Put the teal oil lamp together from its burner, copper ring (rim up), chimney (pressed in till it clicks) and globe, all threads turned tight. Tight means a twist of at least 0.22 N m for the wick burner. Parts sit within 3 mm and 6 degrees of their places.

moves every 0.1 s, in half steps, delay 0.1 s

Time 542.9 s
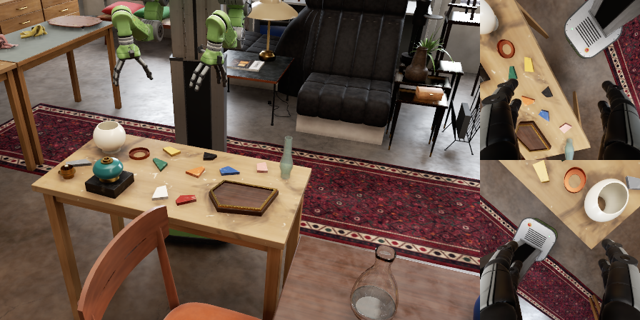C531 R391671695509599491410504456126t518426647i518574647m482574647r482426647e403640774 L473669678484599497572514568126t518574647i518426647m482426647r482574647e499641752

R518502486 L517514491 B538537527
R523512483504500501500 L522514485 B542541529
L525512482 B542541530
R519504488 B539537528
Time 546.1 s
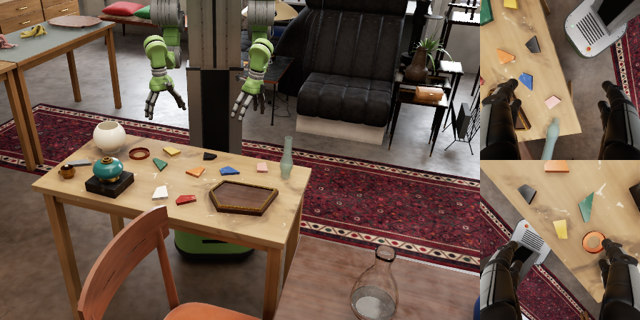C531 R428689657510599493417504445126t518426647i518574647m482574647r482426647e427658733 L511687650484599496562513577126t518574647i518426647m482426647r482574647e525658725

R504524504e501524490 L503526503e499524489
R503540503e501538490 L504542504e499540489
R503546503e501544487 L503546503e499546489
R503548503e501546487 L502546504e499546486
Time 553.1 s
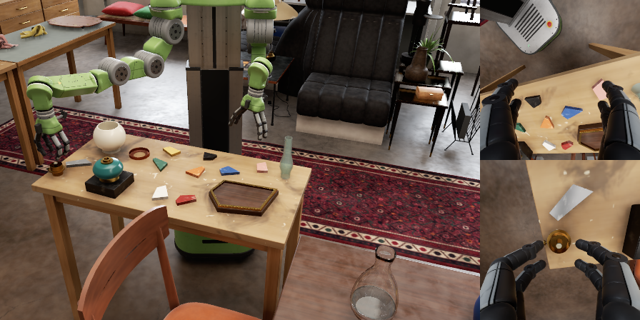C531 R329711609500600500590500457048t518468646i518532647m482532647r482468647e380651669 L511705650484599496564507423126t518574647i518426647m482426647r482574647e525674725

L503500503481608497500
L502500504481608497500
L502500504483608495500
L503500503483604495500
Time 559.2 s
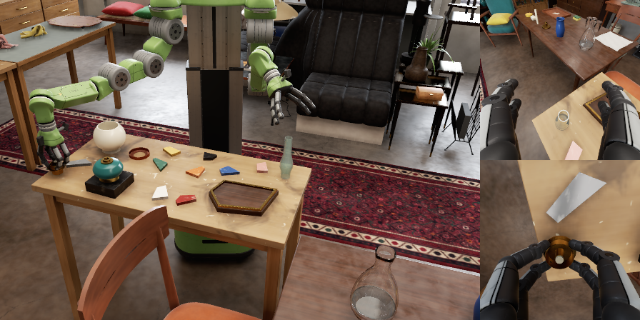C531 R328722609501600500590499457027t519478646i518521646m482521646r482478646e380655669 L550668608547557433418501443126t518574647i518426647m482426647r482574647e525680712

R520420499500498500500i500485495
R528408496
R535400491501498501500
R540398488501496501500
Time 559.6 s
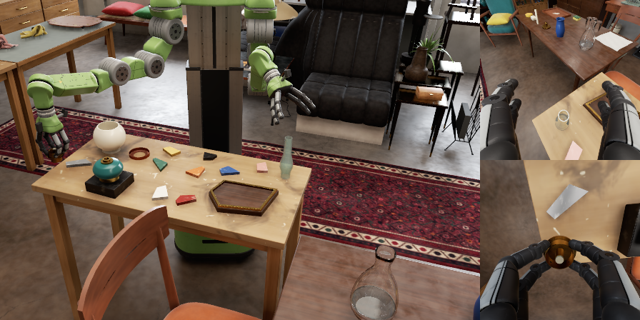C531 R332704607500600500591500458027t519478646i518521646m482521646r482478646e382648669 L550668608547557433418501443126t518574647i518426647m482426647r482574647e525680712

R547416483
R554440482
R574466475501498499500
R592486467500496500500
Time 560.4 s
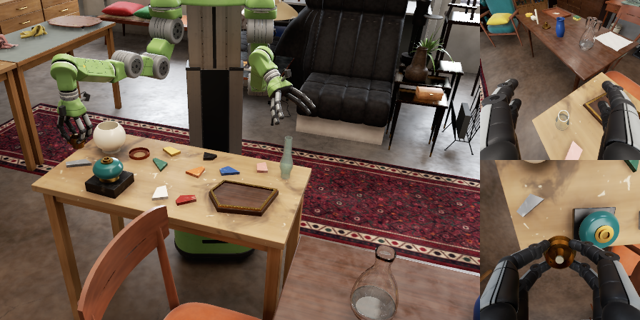C531 R360688595500600500592500461027t519478646i518521646m482521646r482478646e396642664 L551668608547557433418501443126t518574647i518426647m482426647r482574647e525680712

R549508490500498500500
R527524497
R511522502
R504508504
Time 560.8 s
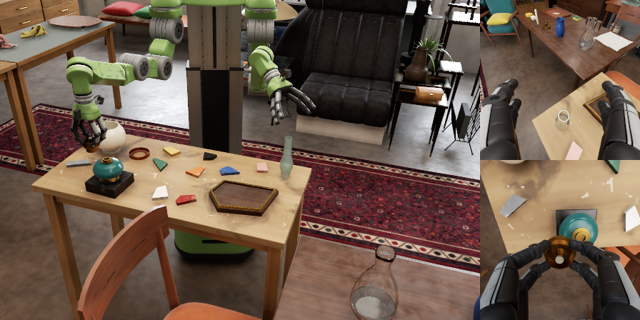C531 R372691591499600500593501463027t519478646i518521646m482521646r482478646e402646662 L550668608547557433418500443126t518574647i518426647m482426647r482574647e525680712

R502500507499500499500
hold
hold
hold
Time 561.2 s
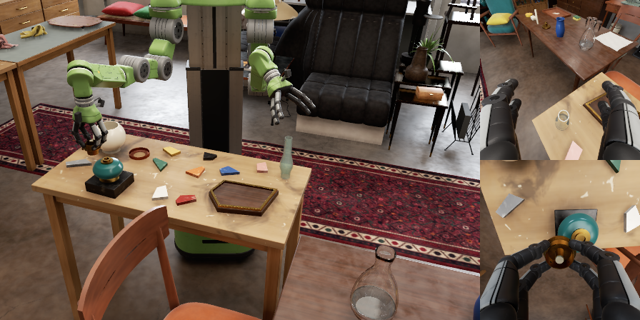C531 R372691591500600500593500463027t519478646i518521646m482521646r482478646e401646662 L550668608547557433418500443126t518574647i518426647m482426647r482574647e525680712

R513496504500496500500
R524494500500490500500
R538496497500482500500
R548496495500476500500
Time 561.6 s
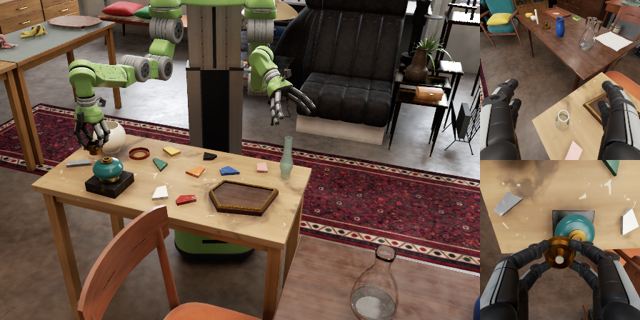C531 R376691590500600500595500469027t519478646i518521646m482521646r482478646e403646662 L550668608547557433418501443126t518574647i518426647m482426647r482574647e525680712

R548500495500478500500
R540500498500482500500
R524500500500488500500
R510498504
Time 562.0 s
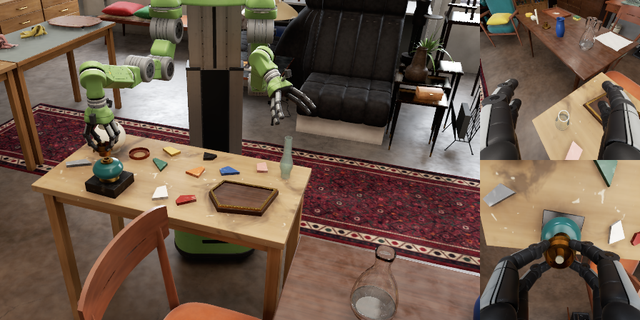C531 R383691588500600500598500483027t519478646i518521646m482521646r482478646e407646662 L551668608547557433418500443126t518574647i518426647m482426647r482574647e525680712

hold
R503498506
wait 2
R503500506
R502504507
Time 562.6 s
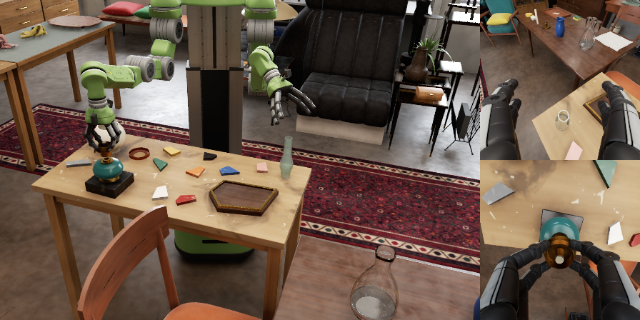C531 R384691588500600500599500483027t519478646i518521646m482521646r482478646e407646662 L550668608547557433418500443126t518574647i518426647m482426647r482574647e525680712

R502512507
R503516506
R503516506
R503512506
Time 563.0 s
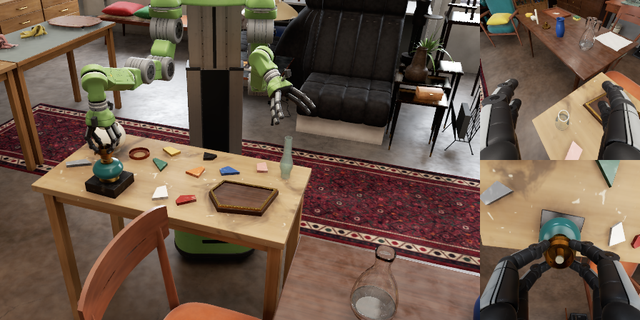C531 R383695588500600500599500483027t519478646i518521646m482521646r482478646e407648662 L550668608547557433418500443126t518574647i518426647m482426647r482574647e525680712

R503510506
R503508506
hold
hold
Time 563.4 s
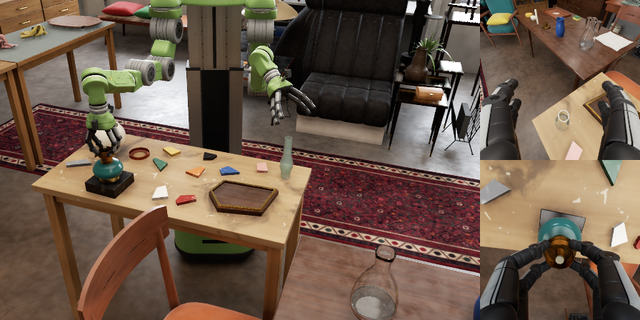C531 R383696588500600500599500483027t519478646i518521646m482521646r482479646e407650662 L551668608547557433418500443126t518574647i518426647m482426647r482574647e525680712

hold
R503500506500544500500
R503500506501588501500
R505500507501606501500
R505500507500608500500
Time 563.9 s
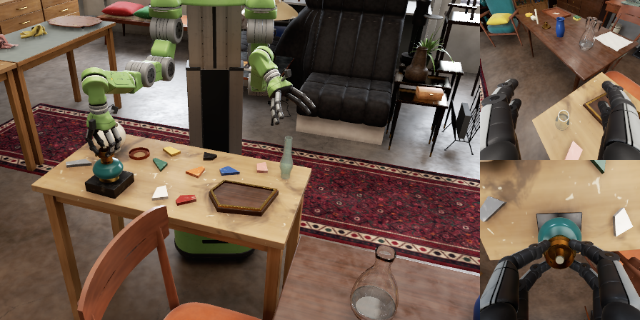C531 R383696588500600500583500445027t519478646i518521646m482521646r482479646e407652661 L550668608547557433418500443126t518574647i518426647m482426647r482574647e525680712

R503500508500608500500e492512488
R503500508500608500500
R505500507500608500500
R505500507500608500500e492510485
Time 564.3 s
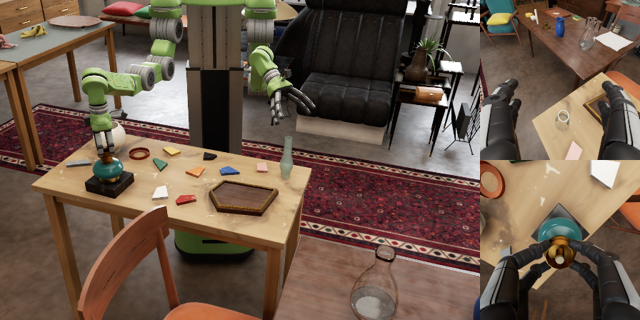C531 R383696588500600500519500402027t519478646i518521646m482521646r482479646e407656660 L550668608547557433418500443126t518574647i518426647m482426647r482574647e525680712

R505500507500608500500e492504488
R505500507500608500500e492502488
R505500507500608500500
R505500507500600500500
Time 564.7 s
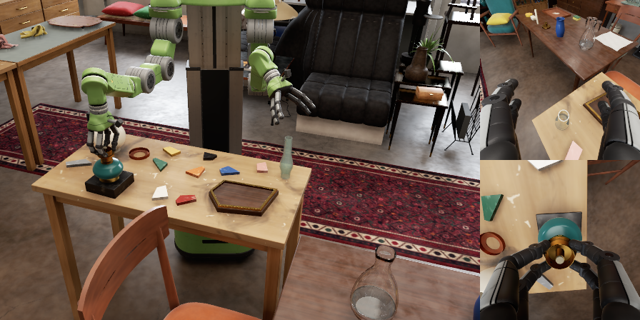C531 R383696588500600500443500418027t519478646i518521646m482521646r482479646e407657660 L550668608547557433418500443126t518574647i518426647m482426647r482574647e525680712

R505500507500564500500
Ri501484494m501485495r501516494
Ri501485494m501485495r501516494
Ri501485495m501485496r501516495
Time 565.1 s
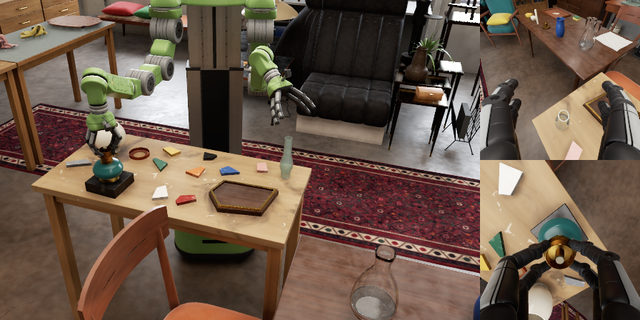C531 R383696588500600500416500446027t519478646i518521646m482521646r482479646e406659659 L550668608547557433418500443126t518574647i518426647m482426647r482574647e525680712

Rt499507497i501488496m501489496r501512496
R505498507501500499500t500502499i500496499m500496499r500504499
Rt500499500i500501500m500501500r500499500
R505494507t500499500m500501500
R505492507t500498500i500501500m500501500r500498500
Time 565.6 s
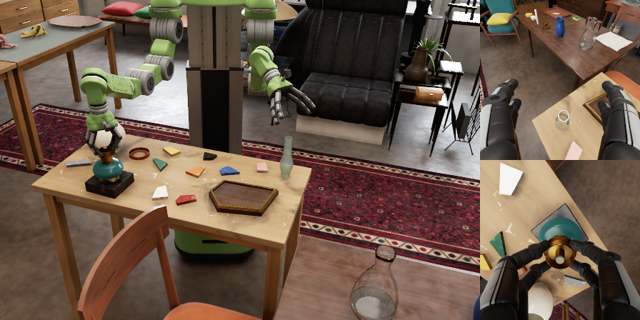C531 R383696588501600501416501446030t519477646i518523646m482523646r482478646e406658659 L550668608547557433418501443126t518574647i518426647m482426647r482574647e525680712

Rt500498500i500501500m500501500r500498500
R503494506499492501500t500494500i500506500m500506500r500493500
R503496506499456501500t500495501i500507500m500507500r500493500
R503498506500416500500t500496501m500506500r500495500
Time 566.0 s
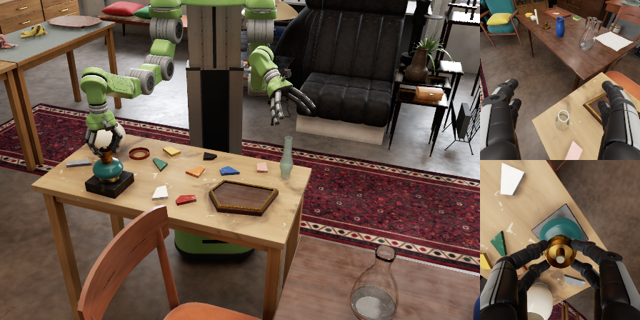C531 R384696588500600500420501441038t519473646i518527646m482527647r482473646e407657659 L550668608547557433418500443126t518574647i518426647m482426647r482574647e525680712

R502498507500396500500i500502500m500502500
R502498507500394500500
R503498506500394500500t500499500
R503498506500392500500
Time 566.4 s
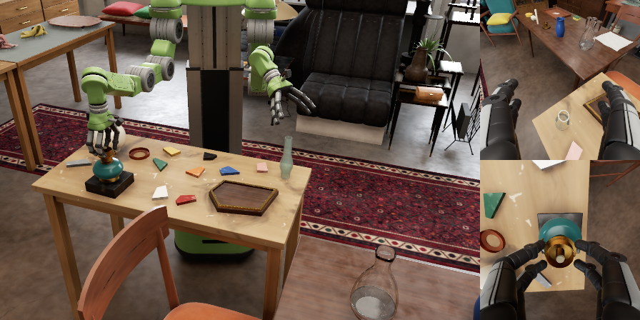C531 R384696588500600501481501402044t519470647i518531647m482531647r482470646e407654660 L551668608547557433418500443126t518574647i518426647m482426647r482574647e525680712

R503498506500392500500
R503500506500394500500
R503500506500394500500e496468499 Le496510478
R503498506499392499500
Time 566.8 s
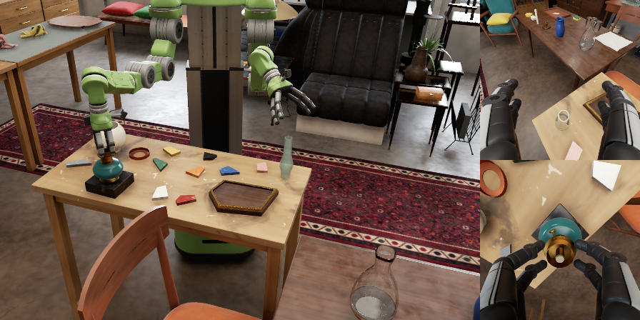C531 R383696588500600501558501418045t519469647i518531647m482531647r482470646e407649662 L550668608547557433418501443126t518574647i518426647m482426647r482574647e525681711

R503498506499392499500
R503498506499394501500e494494489 Le498496487
R503498506499394501500e494504486 Le497494489
R502498504500392500500
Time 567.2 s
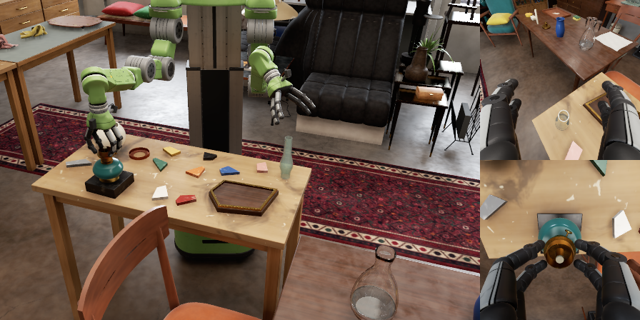C531 R384696588500600500599500484045t519469647i518531647m482531647r482470646e408647663 L550668608547557433418500443126t518574647i518426647m482426647r482574647e525681711

R502500504500392500500
R503498506499394501500
R503498506499394501500
R503500506500392500500
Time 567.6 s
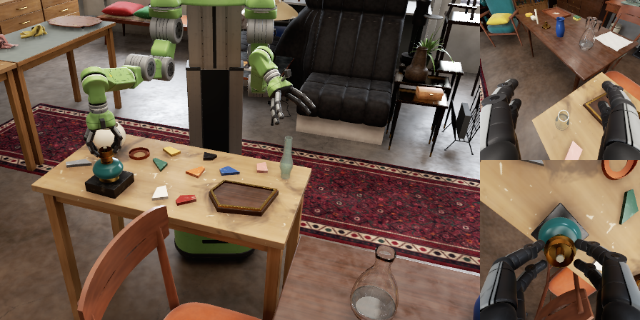C531 R383696588500600500581500559045t519469647i518531647m482531647r482470646e408643663 L550668608547557433418500443126t518574647i518426647m482426647r482574647e525681711

R503500506500392500500
R503500506500392500500
R503498506500394500500
R503498506499394499500
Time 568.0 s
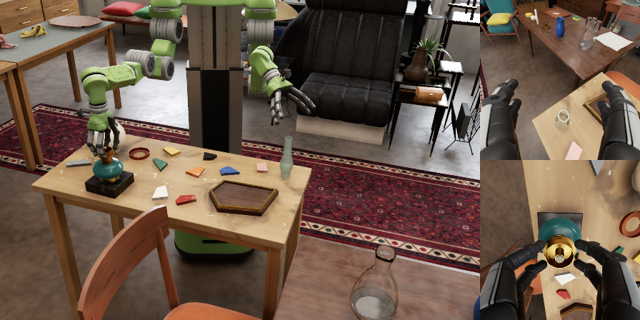C531 R383696588500600500524500597045t519469647i518531647m482531647r482470646e408640663 L550668608547557433418500443126t518574647i518426647m482426647r482574647e525681711

R503498506499392499500
R503498506499392501500
R503500506499394501500
R503500506500394500500
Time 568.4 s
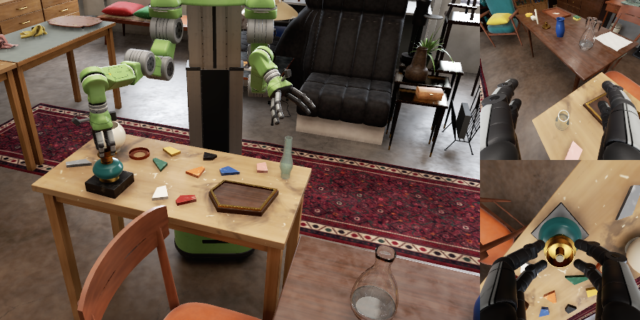C531 R383695588500600500439500579045t519469647i518531647m482531647r482470646e408640664 L550668608547557433418500443126t518574647i518426647m482426647r482574647e525681711

R502500504500392500500
R502498504499400499500
R503500506499436499500
hold
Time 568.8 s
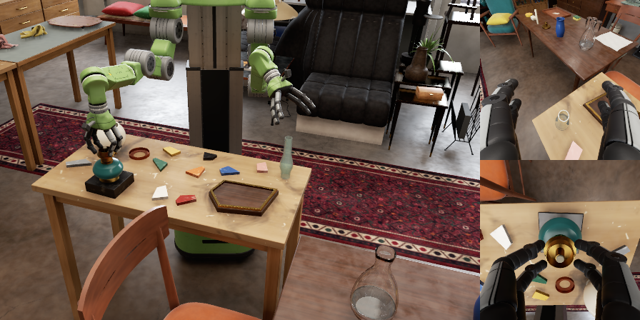C531 R383696588501600500402501518045t519469647i518531647m482531647r482470646e407640663 L550668608547557433418500443126t518574647i518426647m482426647r482574647e525681711

hold
hold
Rt500505500i500495500m500495500r500505500
Re493510483 Le498496487
Rt500505500i500495500m500495500r500505500
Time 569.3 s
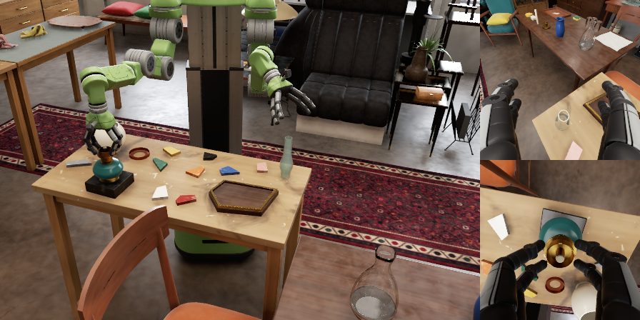C531 R383696588501600500401501514040t519472647i518528647m482528647r482472646e407641663 L550668608547557433418500443126t518574647i518426647m482426647r482574647e525681711

Rt500505500i500495500m500495500r500505500
Rt500505500i500495500m500495500r500505500
Rt500502499i500497499m500497499r500503499
Rt500506498i500491497m500491497r500508497
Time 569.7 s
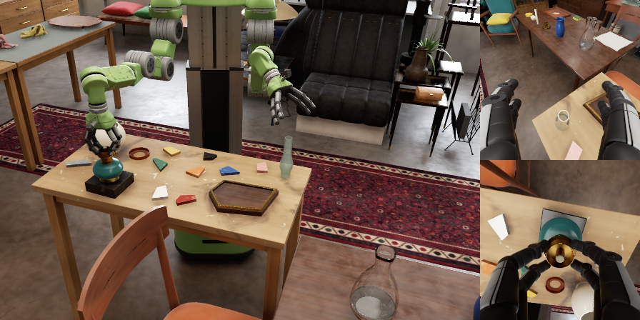C531 R383696588501600500401501514031t519477647i518524647m482524647r482477647e407642663 L550668608547557433418500443126t518574647i518426647m482426647r482574647e525681711

Rt500510496i500486495m500485495r500514495
R503498506500522500500t500511496i500484495m500484495r500515495
R503498506500564500500
R503498506501594501500
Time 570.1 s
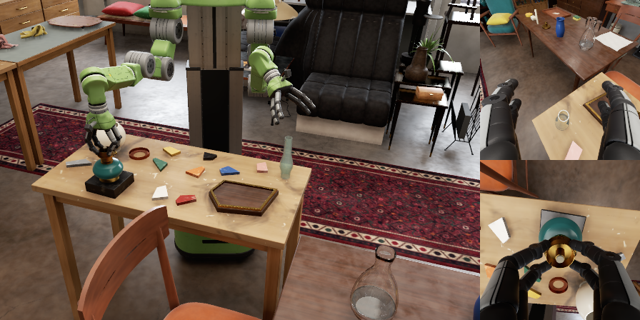C531 R383696588501600500406501535027t519479646i518522646m482522646r482479646e407643663 L550668608547557433418501443126t518574647i518426647m482426647r482574647e525681711

R503496506501604501500i500486496
R503498506500606500500
R503498506499606501500
R503496506500606500500
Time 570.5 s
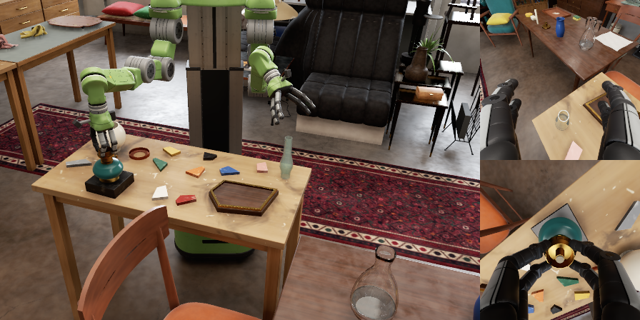C531 R383696588501600500458501591027t519479646i518522646m482522646r482479646e407648662 L550668608547557433418500443126t518574647i518426647m482426647r482574647e525681711

R503498506500606500500
R503498506500606500500
R503496506501606501500
R503496506501606501500
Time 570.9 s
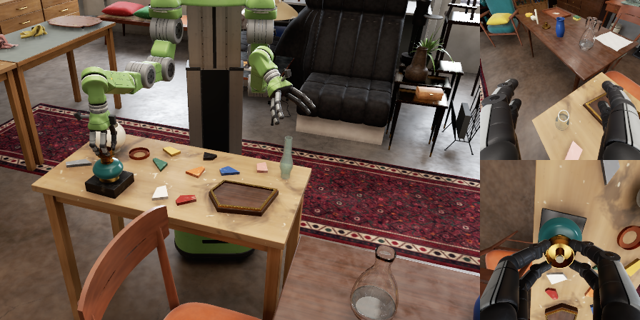C531 R383696588501600500534500594026t519479646i518521646m482522646r482479646e407653661 L550668608547557433418500443126t518574647i518426647m482426647r482574647e525681711

R503498506500606500500
R503498506500606500500
R503496506500606500500e492504485
R503496506500606500500
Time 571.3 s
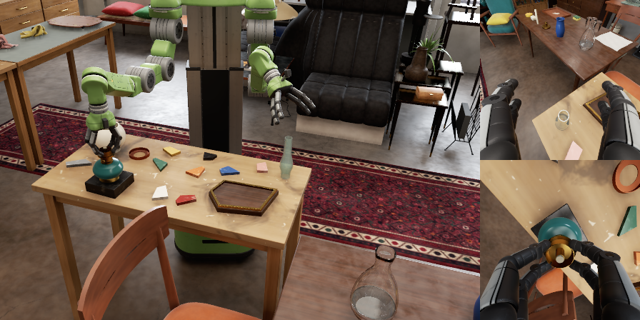C531 R383696588500600500591500542027t519479646i518522646m482522646r482479646e407656660 L550668608547557433418501443126t518574647i518426647m482426647r482574647e525681711

R503498506500606500500e494496489 Le497500489
R503496506500604500500
R503498506500604500500
R503498506500606500500
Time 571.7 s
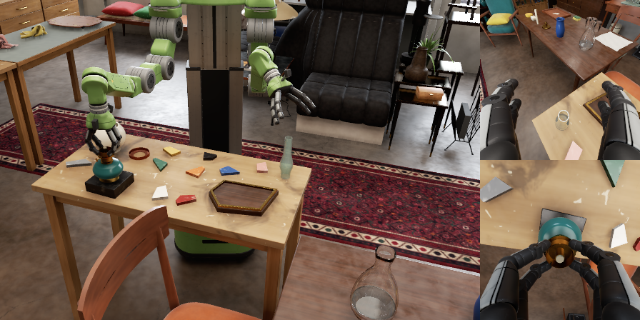C531 R383696588500600500594500467026t519479646i518521646m482522646r482479646e407657660 L550668608547557433418500443126t518574647i518426647m482426647r482574647e525681711

R505496507500608500500
R505496507500606500500
R503496506500606500500
R505496507501606499500
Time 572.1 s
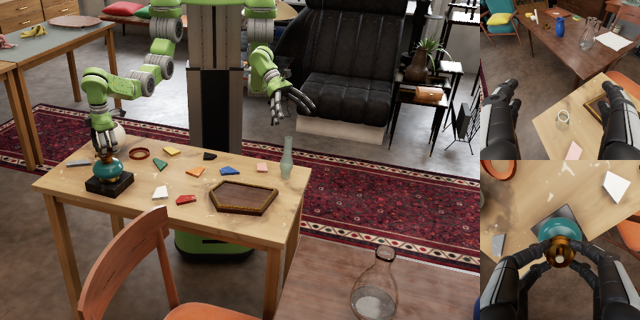C531 R383696588500600500543500410026t519479646i518521646m482521646r482479646e406660658 L550668608547557433418500443126t518574647i518426647m482426647r482574647e525681711

R505496507500606500500
R505496507500606500500
R505496507500608497500
R505496507500606497500
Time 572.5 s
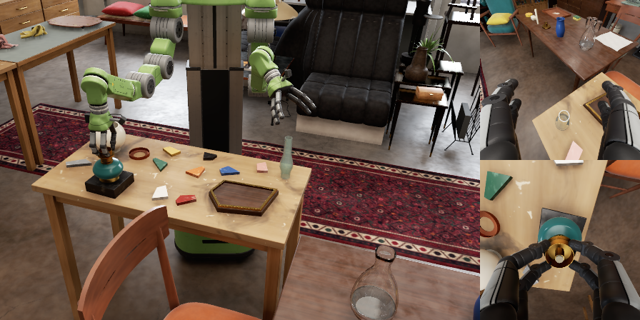C531 R383696588500600501467501406026t519478646i518521646m482521646r482478646e406661658 L551668608547557433418500443126t518574647i518426647m482426647r482574647e525681711

R506496508499606499500
R506496508499584499500
R506496508499544499500
Re494468500
